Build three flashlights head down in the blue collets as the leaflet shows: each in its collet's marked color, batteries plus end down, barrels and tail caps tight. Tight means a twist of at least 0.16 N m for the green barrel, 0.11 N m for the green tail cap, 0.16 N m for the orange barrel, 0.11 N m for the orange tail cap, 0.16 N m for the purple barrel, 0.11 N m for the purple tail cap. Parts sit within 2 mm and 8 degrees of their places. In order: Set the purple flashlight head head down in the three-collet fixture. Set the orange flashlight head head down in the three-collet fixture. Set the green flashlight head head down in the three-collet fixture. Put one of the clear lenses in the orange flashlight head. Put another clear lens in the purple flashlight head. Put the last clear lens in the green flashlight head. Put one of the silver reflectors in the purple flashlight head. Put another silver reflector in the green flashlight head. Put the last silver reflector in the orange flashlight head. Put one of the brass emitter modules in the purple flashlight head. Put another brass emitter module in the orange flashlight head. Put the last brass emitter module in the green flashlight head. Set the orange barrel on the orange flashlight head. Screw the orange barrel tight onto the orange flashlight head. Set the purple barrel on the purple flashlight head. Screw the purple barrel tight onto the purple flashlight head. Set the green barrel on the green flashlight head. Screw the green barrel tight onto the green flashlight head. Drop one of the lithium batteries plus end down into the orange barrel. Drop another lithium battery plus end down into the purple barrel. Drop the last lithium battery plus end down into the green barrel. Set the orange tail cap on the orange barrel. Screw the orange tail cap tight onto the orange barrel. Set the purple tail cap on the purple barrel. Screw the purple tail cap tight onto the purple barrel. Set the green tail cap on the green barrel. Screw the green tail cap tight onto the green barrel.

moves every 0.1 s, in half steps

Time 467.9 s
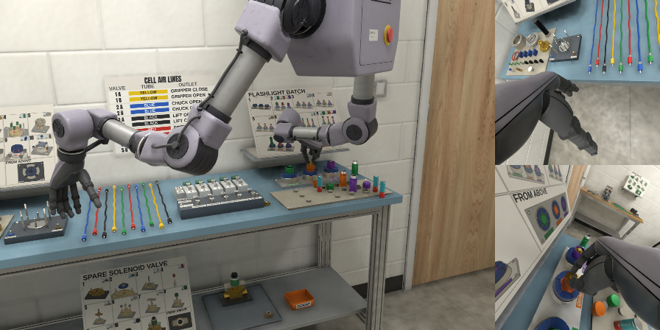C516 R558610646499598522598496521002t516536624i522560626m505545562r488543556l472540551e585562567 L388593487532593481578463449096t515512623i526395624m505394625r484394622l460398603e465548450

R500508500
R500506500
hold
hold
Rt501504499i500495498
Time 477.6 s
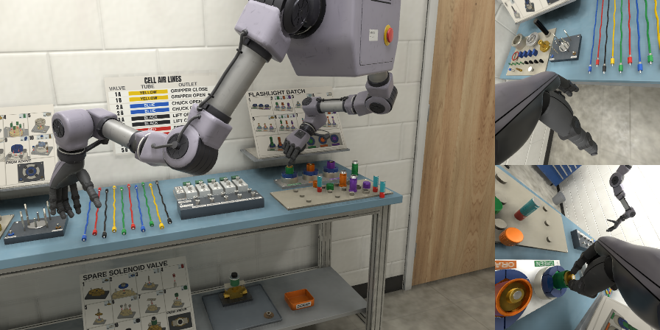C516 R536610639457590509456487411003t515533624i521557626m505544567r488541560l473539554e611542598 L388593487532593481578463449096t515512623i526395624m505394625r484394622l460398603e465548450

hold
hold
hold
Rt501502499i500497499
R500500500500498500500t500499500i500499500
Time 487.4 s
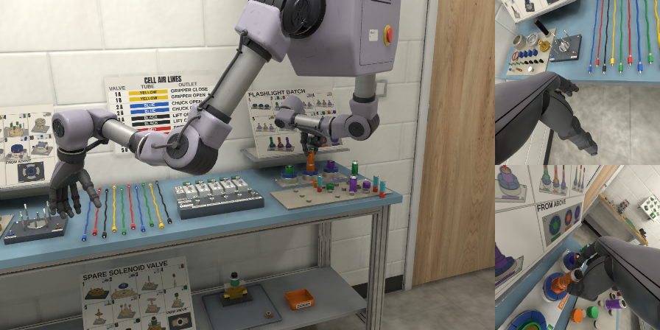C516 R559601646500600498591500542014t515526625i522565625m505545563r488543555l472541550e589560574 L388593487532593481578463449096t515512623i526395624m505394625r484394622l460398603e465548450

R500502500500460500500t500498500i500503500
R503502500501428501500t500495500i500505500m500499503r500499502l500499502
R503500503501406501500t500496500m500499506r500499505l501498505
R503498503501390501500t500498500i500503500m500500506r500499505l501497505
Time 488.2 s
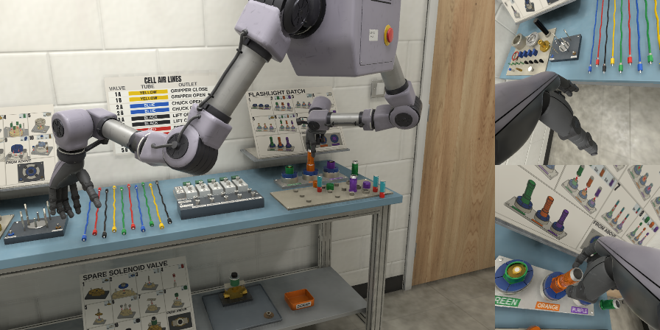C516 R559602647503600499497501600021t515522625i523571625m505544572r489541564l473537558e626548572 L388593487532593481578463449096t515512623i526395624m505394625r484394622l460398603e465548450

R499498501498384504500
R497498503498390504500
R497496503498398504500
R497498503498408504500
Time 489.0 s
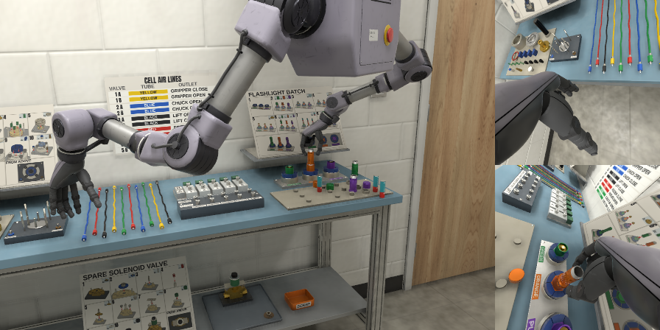C516 R559602647501600501401501517021t515522625i523571625m505543574r489540566l473538559e639515602 L388593487532593481578463449096t515512623i526395624m505394625r484394622l460398603e465548451

R494496500499418501500
R494496497497410503500
R494496497496394501500
R493496496497386500500
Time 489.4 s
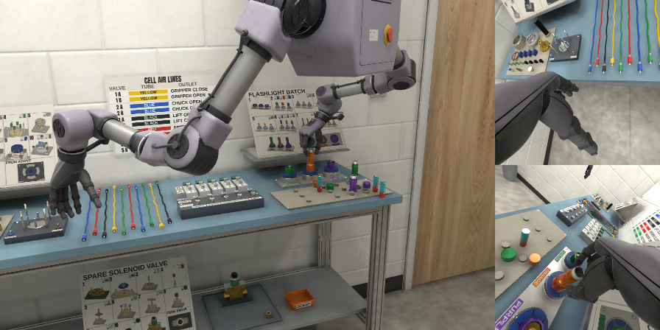C516 R558602647500600501414501449021t515522625i523571625m505543574r489540566l473538559e627525605 L389593487532593481578463449096t515512623i526395624m505394625r484394622l460398603e465548451

R494498497499386499500
R497498497499400499500
R497498497497420497500
R499498499497452497500
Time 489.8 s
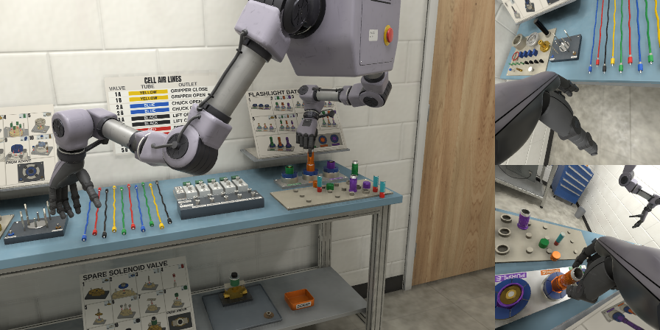C516 R558602647499600501466500406021t515522625i523571625m505543574r489540566l473538559e607538606 L388592487532593481578463449096t515512623i526395624m505394625r484394622l460398603e465548451

R499498499497478497500
hold
hold
Rt500501500
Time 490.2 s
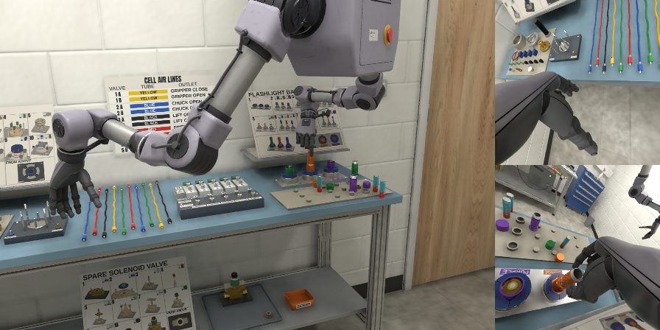C516 R558601646500600499476499403020t515522625i523571625m505543574r489540566l473538559e603540606 L388593487532593481578463449096t515512623i526395624m505394625r484394622l460398603e465548450

Rt500505500i500497500
R500500500501502499500t500506500i500496500
Rt500505500i500496500
Rt500505500i500496500
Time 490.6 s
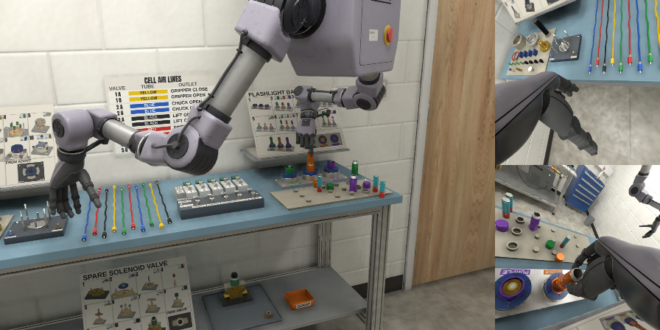C516 R558601646501600500475500403012t515528625i522566625m505543574r489540566l473538559e603540606 L388593487532593481578463449096t515512623i526395624m505394625r484394622l460398603e465548450

Rt500505500i500496500
R500500500500504500500t500501500i500499500
R500500500500520500500t501505499i500496499r500500499
R501500501500542500500t501509497i499492497m500500497r500500497l500500498
R503500503500572500500t501512497i499489497
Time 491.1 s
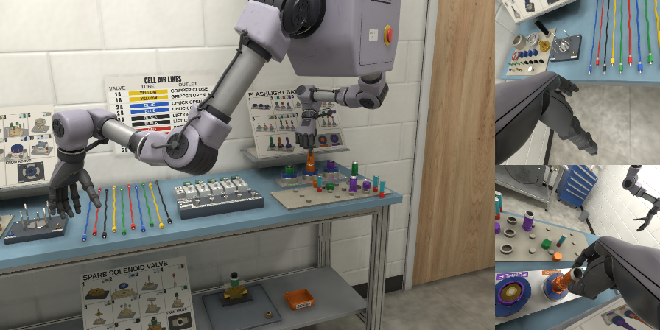C516 R558601647501600500462500408010t514529625i522565625m505544573r489540565l473538559e607538606 L388593487532593481578463449096t515512623i526395624m505394625r484394622l460398603e465548450

R504500504501598501500t502511497i499490497m500500497r500500497l500500497
R506500503501610501500t503511497i499489497m500500497r500500497
R506500503501614501500m500500497l500500498
R506500503500604503500m500500497r500500497l500500498
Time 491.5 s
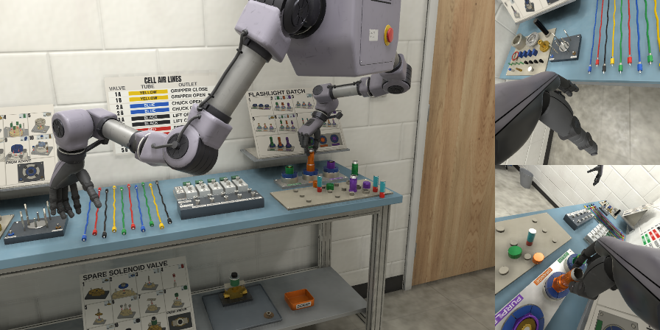C516 R558602647502600500410502457009t513530624i522565625m505544569r489540561l473538556e629524605 L388593487532593481578463449096t515512623i526395624m505394625r484394622l460398603e465548450

R506500503500592503500
R504502502501584501500m500500497r500501497l500501498
R504502499501580501500
R503500497501576501500m500500497r500501498l500501498
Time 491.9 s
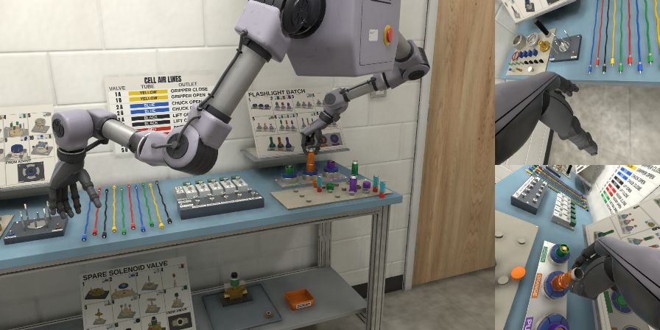C516 R559601648501600499401501517009t514530624i522565625m505544565r488541557l473538553e639514602 L388593487532593481578463449096t515512623i526395624m505394625r484394622l460398603e465548450

R503500497501576501500
R503502497503582500500
R502502496503588500500t504511497m500501499r500501499l500501499
R502502496503598500500
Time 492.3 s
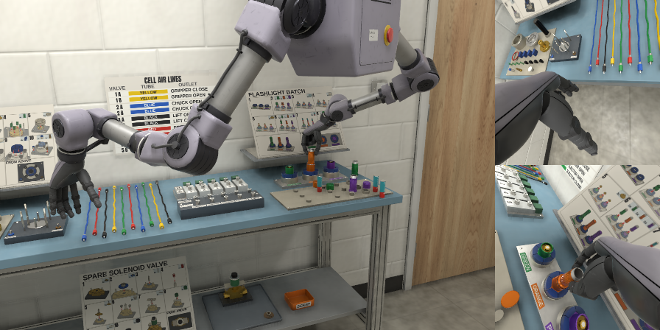C516 R559601647500600499425501567010t514530624i522565625m505544563r488542556l473539552e642525589 L388593487532593481578463449096t515512623i526395624m505394625r484394622l460398603e465548450

R503502497501608499500
R502502496501616499500
R499500496501616499500
R499502496500616497500
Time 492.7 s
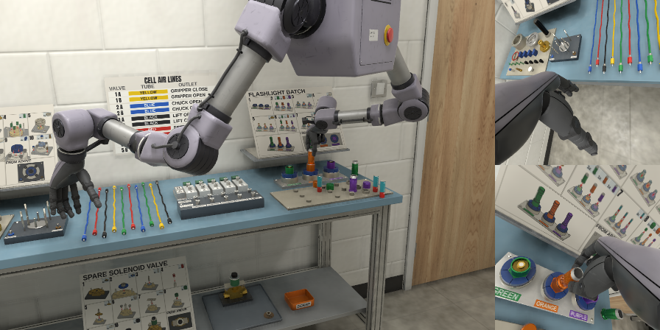C516 R560601646499600499494500600010t515530624i522565625m505545563r488543556l472540551e626548571 L388593487532593481578463449096t515512623i526395624m505394625r484394622l460398603e465548450

R499502496500614497500
R497500494500614497500
R497500494499614496500
R496500496499596496500
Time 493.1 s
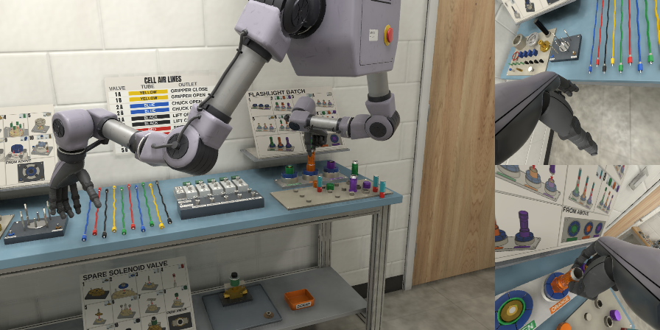C516 R560602646498600500567501574010t515530624i522565625m505545563r488543556l472540551e601559568 L388593487532593481578463449096t515512623i526395624m505394625r484394622l460398603e465548450

R497500497499574496500
R500500497499546496500
hold
hold
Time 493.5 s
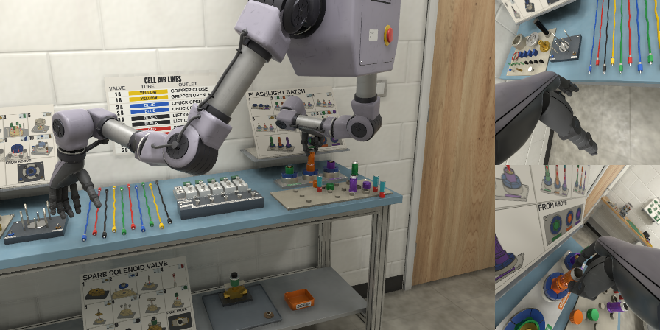C516 R559601645500600500589500545010t515530624i522565625m505545563r488543556l472540551e590560572 L388593487532593481578463449096t515512623i526395624m505394625r484394622l460398603e465548450

R500500500500500500500t502510497i499490497l500501500
Rt501505499i500495499
R500500500500498500500t500499500i500501500l500499500
R500500500500496500500l500499500
R501500499500480500500i500501500
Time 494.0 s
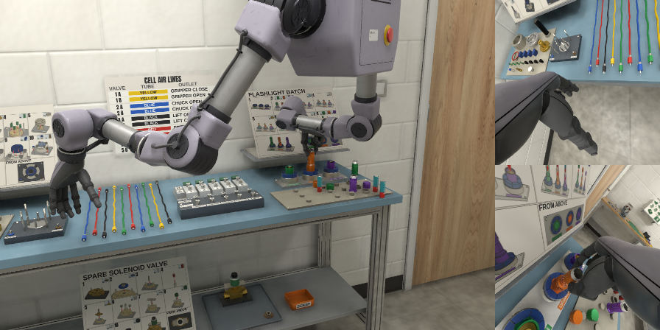C516 R559601645500600500588500547013t514528624i522566625m505545563r488543556l472539551e590560572 L388593487532593481578463449096t515512623i526395624m505394625r484394622l460398603e465548450

R503500500500456500500t500499500i500501500
R504502502500426500500t500498500i500502500
R504502504500404500500t500494500i500505500m500500502r500499502l500500501
R504500504501390501500i500504500m500499506r500499505l500499504
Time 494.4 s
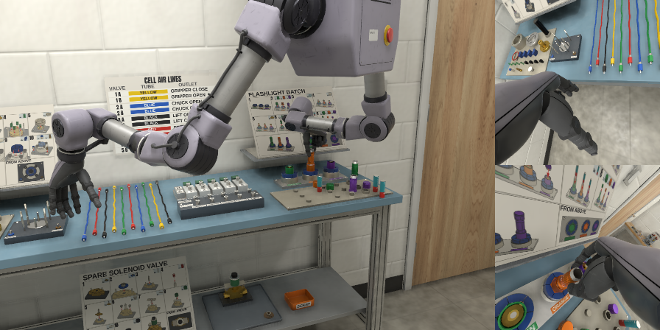C516 R559602646501600500566500575015t514526624i522568625m505545563r488542556l472539551e602559567 L388592487532593481578463449096t515512623i526395624m505394625r484394622l460398603e465548450

R504498504501384501500i500502500r500499505l500499504
R503498503500386503500m500500506r500499506l500499505
R498500504500388503500m500500506r500499505l500499504
R498498504500386503500r500499504l500499503
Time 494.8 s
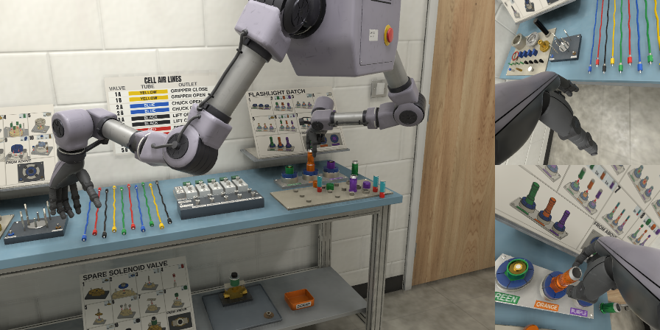C516 R560602646501600500492500600021t514522624i523571626m505544570r489541563l473538557e629546572 L388593487532593481578463449096t515512623i526395624m505394625r484394622l460398603e465548450

R498498504500386503500l500500502
R498498504497394503500r500500501
R497498503497402503500
R497498503500412503500
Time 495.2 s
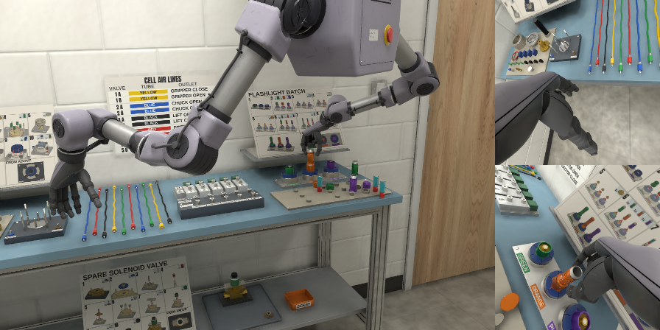C516 R559602647501600500425501566021t514522624i523571626m505544574r489540566l473538559e642524590 L388593487532593481578463449096t515512623i526395624m505394625r484394622l460398603e465548451

R497500503500420503500
R498500504499424501500
R497498503497424500500
R496496501497420500500
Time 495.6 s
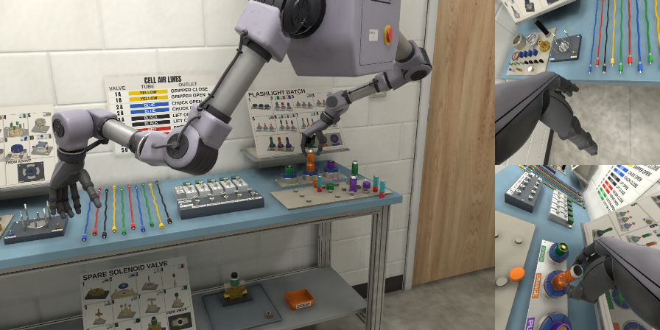C516 R559602648501600501400501509021t514522624i523571626m505544574r489540566l473538559e639515602 L388593487532593481578463449096t515512623i526395624m505394625r484394622l460398603e465548451

R493496498499416501500
R493496496499406501500
R493498496497394500500
R493498496497386500500
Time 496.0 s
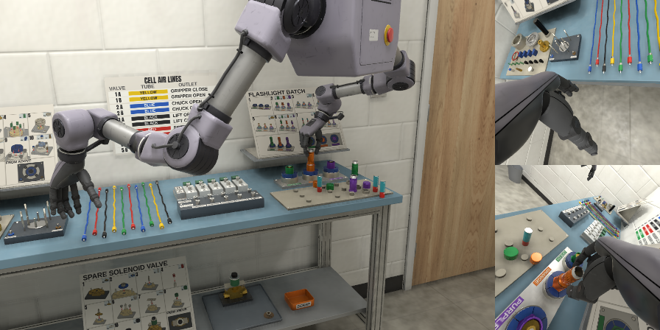C516 R559602647500600501416501446021t514522624i523571626m505544574r489540566l473538559e627526605 L389593487532593481578463449096t515512623i526395624m505394625r484394622l460398603e465548451

R493498496497388500500
R496498496499404499500
R496498496497426497500
R500500497497456497500
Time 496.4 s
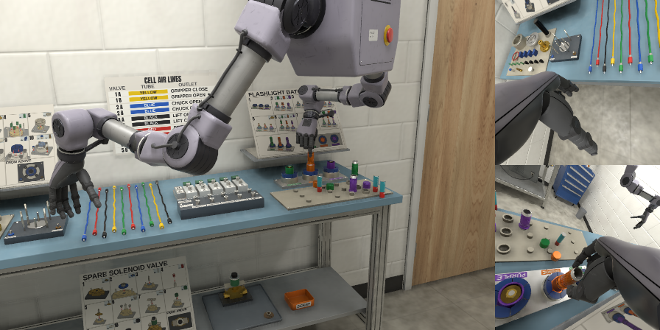C516 R558602647499600501467500405021t514522624i523571626m505544574r489540566l473538559e606538606 L388592487532593481578463449096t515512623i526395624m505394625r484394622l460398603e465548451

R499500499497480497500
hold
hold
R500500500501502499500t501501500
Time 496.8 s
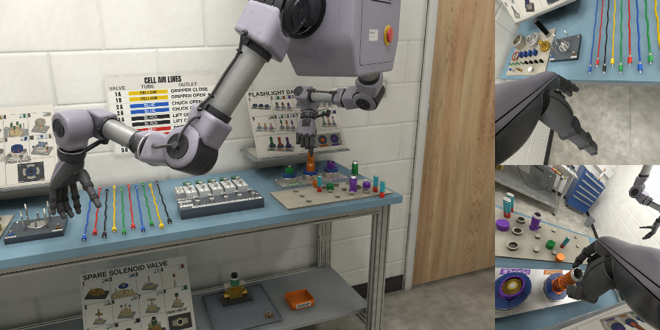C516 R558602646500600499476499403021t514522624i523571626m505544574r489540566l473538559e602540606 L388593487532593481578463449096t515512623i526395624m505394625r484394622l460398603e465548450

Rt501504500i500496500
R500498500t500505500
Rt500505500i500495500
Rt500504500i500495500
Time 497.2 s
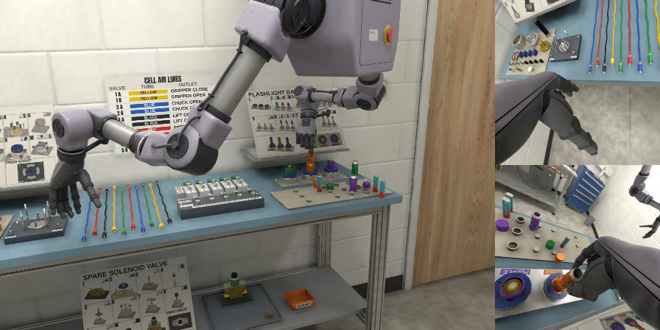C516 R558601646500600500475500403014t515527624i522567626m505544574r489540566l473538559e603540606 L388593487532593481578463449096t515512623i526395624m505394625r484394622l460398603e465548450

R500502500500504500500t500504500i500495500
R500500500500522500500t500501500i500499500
R501500501500544500500t501505498i500495498m500500499l500500499
R504502504500572500500t501509497i499491497m500500497r500500497l500500497
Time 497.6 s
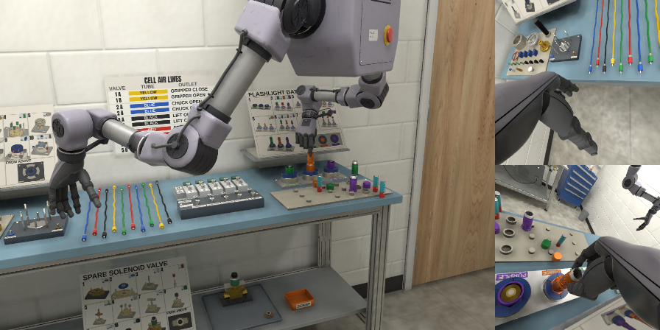C516 R558601646501600500466500406012t515527625i522565626m505544574r489540566l473538559e607538606 L388592487532593481578463449096t515512623i526395624m505394625r484394622l460398603e465548450

R504502504501596501500t502511497i499489497
R504500504501610501500m500500497r500500497l500500498
R506500503501614501500m500500497r500500497l500500498
R506500503500604503500m500500497l500500498
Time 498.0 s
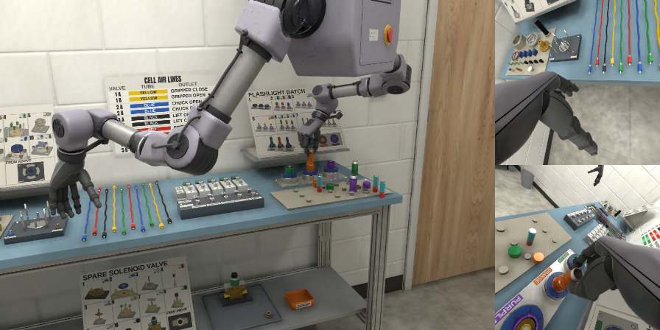C516 R558602647502600500410502456010t514529624i522565625m505544569r489540562l473538556e628524605 L388593487532593481578463449096t515512623i526395624m505394625r484394622l460398603e465548450

R507500502501594501500m500500497r500500497l500500498
R507502502501586501500
R504502499501580501500m500500497r500501497l500501498
R503502497501576501500
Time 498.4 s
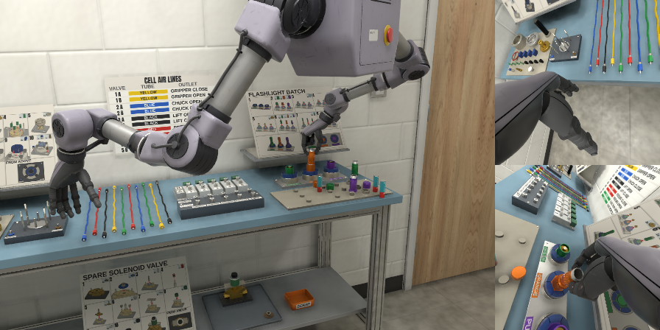C516 R559602648501600499401502516010t514529624i522564625m505544566r488541558l473538553e639514602 L388593487532593481578463449096t515512623i526395624m505394625r484394622l460398603e465548450

R502502496501576501500m500500497r500501498l500501498
R502502496501582501500
R503502497503588500500
R503502497503598500500t504510498m500501499r500502499l500501499
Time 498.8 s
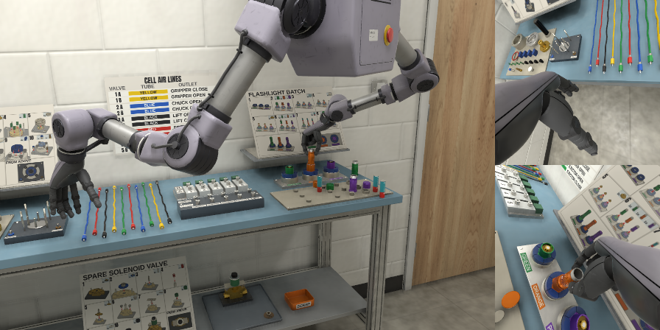C516 R559602647500600499425501567010t514529624i522564625m505544563r488542556l472539552e641526588 L388593487532593481578463449096t515512623i526395624m505394625r484394622l460398603e465548450

R503502497503608500500
R502502496501614499500
R500502494500616497500
R500502494500616497500
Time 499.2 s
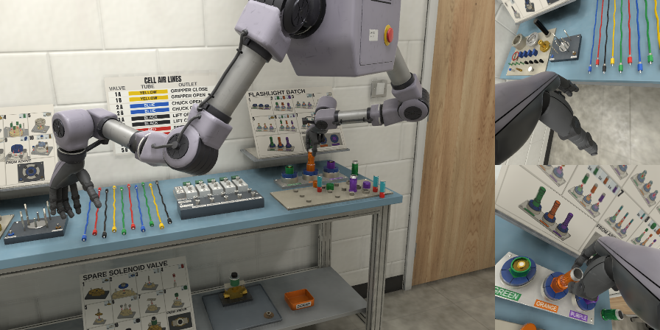C516 R560602646499600499493501600011t515529624i522564626m505545563r488543556l472540551e626547571 L388593487532593481578463449096t515512623i526395624m505394625r484394622l460398603e465548450

R497502494500616497500
R497502494500616497500
R496502496500612497500
R497500494499596496500
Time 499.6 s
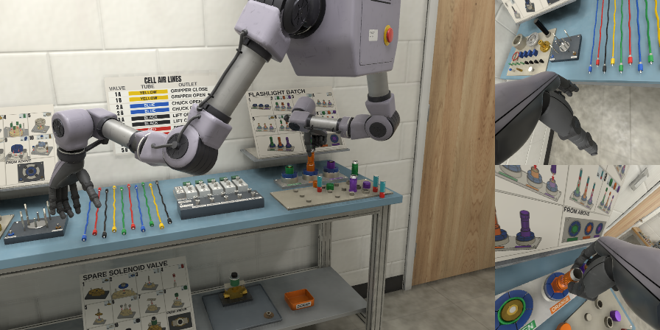C516 R559602646498600500567501574011t515529624i522564625m505545563r488543556l472540551e601559568 L388592487532593481578463449096t515512623i526395624m505394625r484394622l460398603e465548450

R496500496499576496500
R500500497499546496500
hold
hold
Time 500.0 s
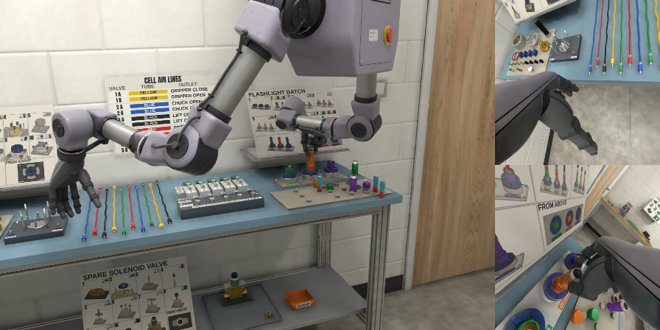C516 R559602645500600500589500545011t515529624i522564626m505545563r488543556l472540551e590560572 L388593487532593481578463449096t515512623i526395624m505394625r484394622l460398603e465548450

Rt502509498i499491497
R500502500500498500500t501504499i500496499
Rt500499500i500501500
R500500500500496500500
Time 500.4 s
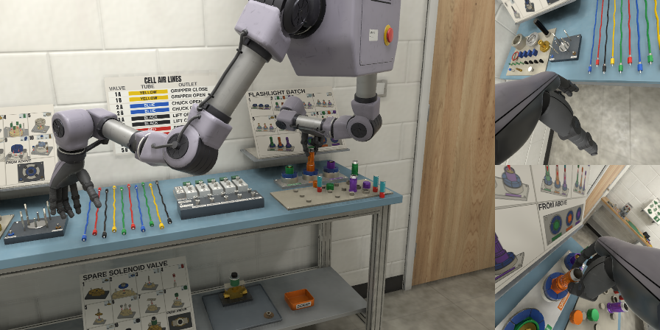C516 R559602645500600500589500546013t515527624i522565626m505545563r488543556l472540551e590560572 L388593487532593481578463449096t515512623i526395624m505394625r484394622l460398603e465548450

R500500500500480500500i500501500
R501500501500456500500t500499500
R506502500500428500500t500498500i500502500
R506500503500402500500t500495500i500505500m500500502r500499502l500499501
